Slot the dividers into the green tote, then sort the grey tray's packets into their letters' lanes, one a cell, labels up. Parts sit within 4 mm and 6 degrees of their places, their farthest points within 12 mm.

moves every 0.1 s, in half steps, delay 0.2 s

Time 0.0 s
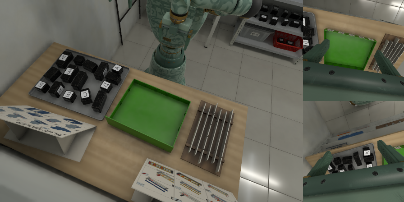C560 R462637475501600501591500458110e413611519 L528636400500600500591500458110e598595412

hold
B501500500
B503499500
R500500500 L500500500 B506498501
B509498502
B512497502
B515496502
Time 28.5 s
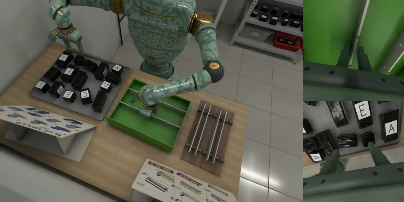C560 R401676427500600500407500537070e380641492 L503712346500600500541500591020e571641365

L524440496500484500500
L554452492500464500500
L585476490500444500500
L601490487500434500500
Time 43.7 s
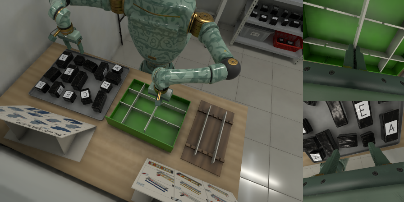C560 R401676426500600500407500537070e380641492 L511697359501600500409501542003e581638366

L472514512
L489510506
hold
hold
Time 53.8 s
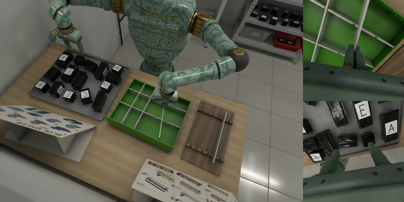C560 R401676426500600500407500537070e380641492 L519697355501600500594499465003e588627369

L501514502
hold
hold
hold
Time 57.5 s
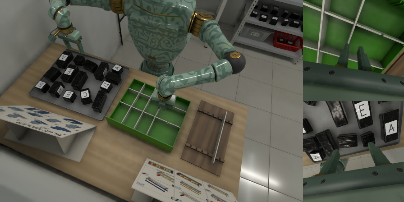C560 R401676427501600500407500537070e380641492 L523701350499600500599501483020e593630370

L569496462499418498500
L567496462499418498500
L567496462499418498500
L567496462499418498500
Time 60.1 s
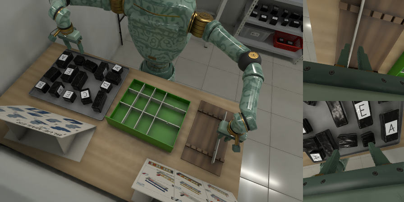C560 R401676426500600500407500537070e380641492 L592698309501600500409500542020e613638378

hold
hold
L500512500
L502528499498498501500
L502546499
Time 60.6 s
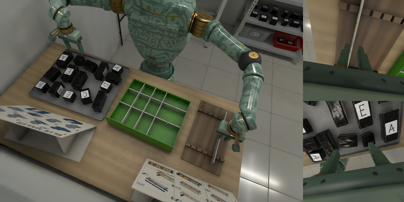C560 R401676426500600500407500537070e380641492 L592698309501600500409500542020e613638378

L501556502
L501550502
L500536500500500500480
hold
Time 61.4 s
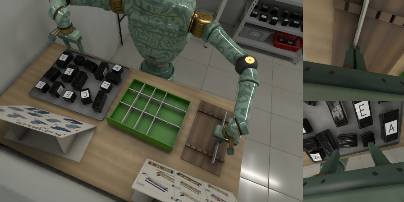C560 R401676427500600500407500537070e380641492 L592711309500600500409500541003e612644378

L501470502
L500440500
L495422504500506500500e503458501
L478436516500534500500
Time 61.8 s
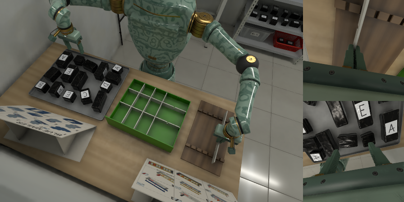C560 R401676426500600500407500537070e380641492 L592705309500600500409500541003e613641378

L461464528502564499500
L450486534502580499500
L446496535503584501500
L443500538503586501500
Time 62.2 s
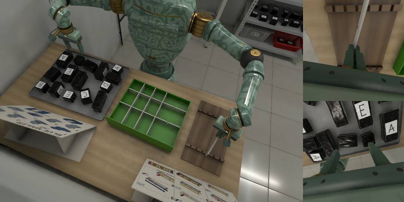C560 R401676426500600500407500537070e380641492 L583696315501600499438501578003e615635380

L445500538503584501500
L445500538503584501500
L445500538503586501500
L445500538501586502500
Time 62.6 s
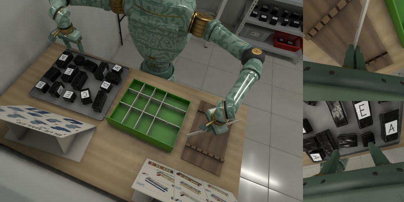C560 R401676426500600500407500537070e380641492 L573696322501600500487500599003e615634380

L447500537501584502500
L447500537502586499500
L445500536502586499500
L445500536503586501500
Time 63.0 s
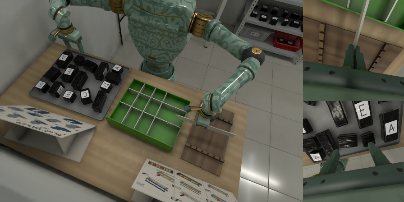C560 R401676426500600500407500537070e380641492 L562696329501600500548500588003e614633379

L447500537503584501500
L447500537501584502500
L445498538501584502500
L445498538500584500500e473482488
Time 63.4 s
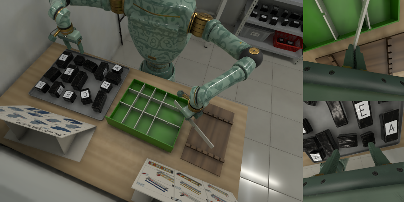C560 R401676426500600500407500537070e380641492 L550696337500600500591500542003e610631377

L447500537502584499500
L450504534502580499500
L455508530501572502500
L469512521501550502500
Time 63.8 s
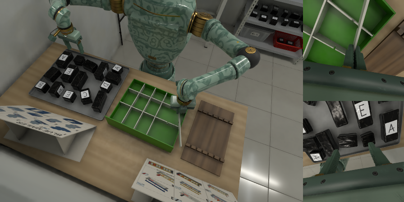C560 R401676427500600500407500537070e380641492 L537697345501600500597499476003e603628374

L484514514500528500500
L494512506500512500500
hold
hold
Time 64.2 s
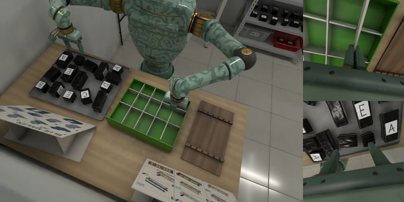C560 R401676426500600500407500537070e380641492 L534700348501600500591500458003e600629373

L501498502
L500498500
L497502492
L495506487501498502500
L496512489
L498516494
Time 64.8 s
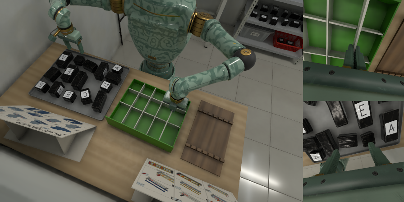C560 R401676426500600500407500537070e380641492 L533701346500600500591500458003e599630372

L500520500498500501500
L501524502
L503530503
L501534504
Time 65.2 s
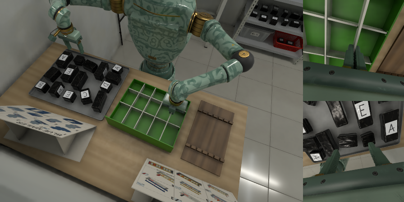C560 R401676427500600500407500537070e380641492 L533705346499600499591500459003e599632372

L501536504
L501534502
L501528502
L501524502
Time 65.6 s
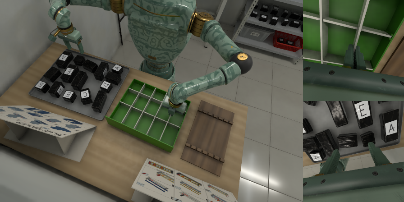C560 R401676427500600500407500537070e380641492 L533711346499600499591500459003e599635371

L501518502
hold
hold
E499501
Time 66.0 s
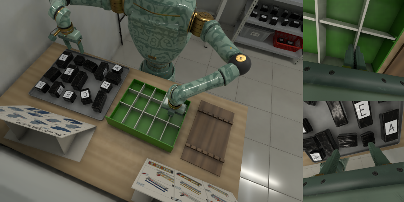C560 R401676427500600500407500537070e380641492 L533712346499600499591500459003e598636371

E488507
E475516
E469520
E476515
hold
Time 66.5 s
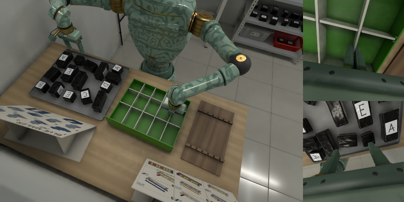C560 R401676427500600500407500537070e380641492 L533712346499600499591500459003e598636371

hold
hold
hold
hold
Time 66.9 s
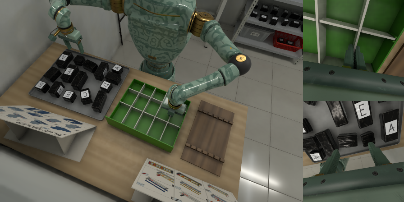C560 R401676427500600500407500537070e380641492 L533712346499600499591500459003e598636371

hold
L501510502502500499517
L501504502
L500494500
L501488502
L501482502
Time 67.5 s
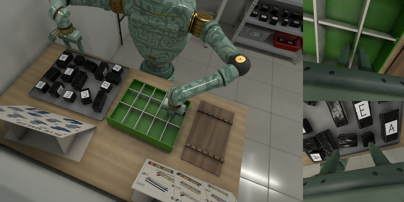C560 R401676426500600500407500537070e380641492 L533713346500600500591500459020e598636371

L496470502500498500500
L486452513500486500500
L471440527500470500500
L450456549500446500500
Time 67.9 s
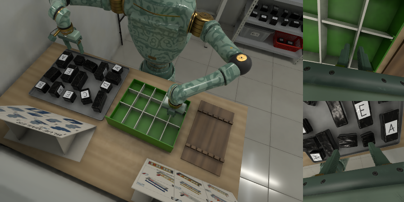C560 R401676426500600500407500537070e380641492 L532706347500600500593500463020e598633371

L432480566500424500540
L422494573500414500540
L420494574500414500529
L419494577500412500500
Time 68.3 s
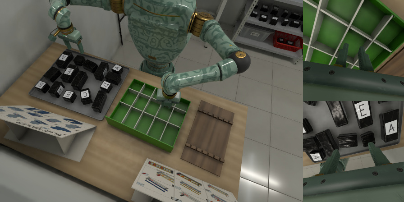C560 R401676426500600500407500537070e380641492 L519700359500600500599500510060e590631369

L419494577501412502500
L421494576499412503500
L421494576498412501500
L421494576500412500500
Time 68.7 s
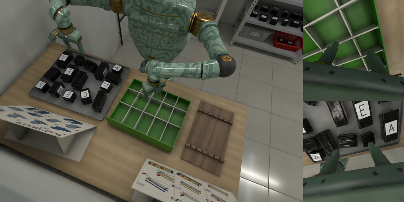C560 R401676426500600500407500537070e380641492 L504699373500600500579500561069e574634366

L420494574501412502500
L420496574499412503500
L421494576499414503500
L421494576499414503500
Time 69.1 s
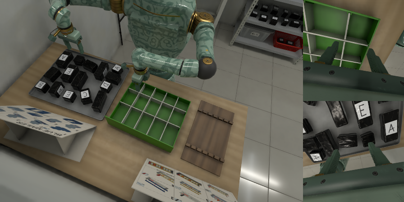C560 R401676426500600500407500537070e380641492 L485698391501600500519500598069e554639367

L421494576500412500500
L421494576500412500500
L421494576498414501500
L425494570499418503500
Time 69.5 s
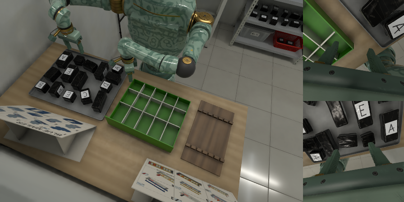C560 R401676426500600500407500537070e380641492 L469697407501600500457500590069e533643375

L435494563499426503500
L452496548499446503500
L470498530500466500500
L486498513500484500500
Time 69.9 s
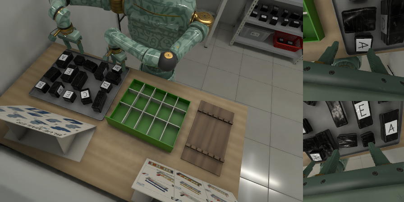C560 R401676426500600500407500537070e380641492 L456696419501600500420501560069e518646386

hold
hold
hold
hold
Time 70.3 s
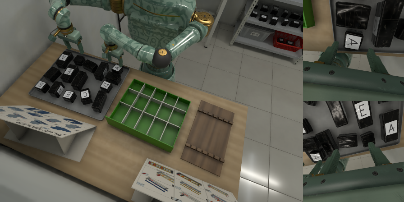C560 R401676426500600500407500537070e380641492 L453696422501600500414501551069e516646387

hold
L502500499
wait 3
L502510504500498500500
L502524504500496500500
L504542505500496500500
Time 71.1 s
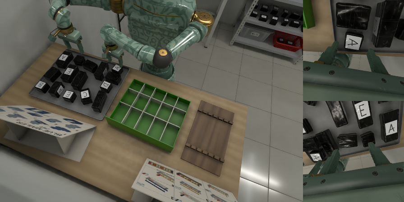C560 R401676427501600500407500537070e380641492 L453696422501600500414501550069e516647387

L504552505500496500500
L503546505
L502532504499498503497
L501514502
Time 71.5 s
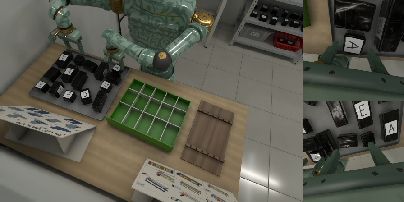C560 R401676426501600500407500537070e380641492 L454705423501600500412501548069e517653388

L503504501500500500497
hold
L500498500500500500497
hold
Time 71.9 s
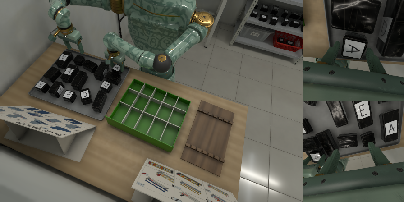C560 R401676426501600500407500537070e380641492 L454708423501600500412500548063e517654388

L500500500500500500497
L501500502
L501500502500500500497
hold
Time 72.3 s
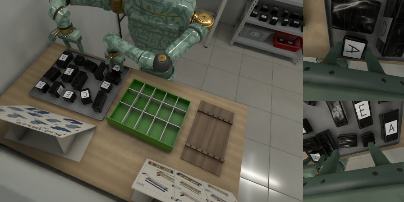C560 R401676426501600500407500537070e380641492 L454708423501600500412500548057e517654388

L500498500500500500497
hold
hold
hold
